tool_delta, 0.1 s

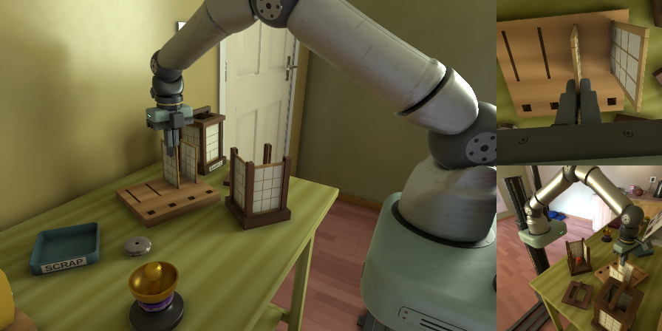R -194 312 791, 0 100 0, 74 0 67, 3. Base. Camera 442, 2 40 92, 100 -4 0

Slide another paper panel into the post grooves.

R497503458500500497497 B500500500
